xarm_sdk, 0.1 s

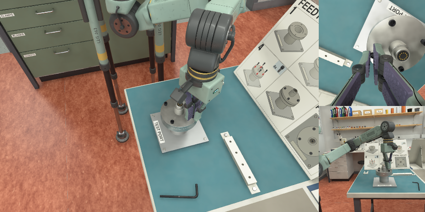R 700 126 104, 0 0 -100, -85 -53 0, 5. Base. Camera 1042 -27 591, -62 11 -78, 19 98 -2
arm.set_servo_cartesian([699.8, 125.5, 104.2, 180.0, 0.1, -58.0])
arm.set_gripper_position(32)
base.move(0.0, 0.0, 0.0)

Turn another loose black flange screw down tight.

arm.set_servo_cartesian([700.6, 124.9, 104.2, 180.0, 0.1, -67.7])
arm.set_gripper_position(0)
base.move(-0.1, -0.2, 0.0)
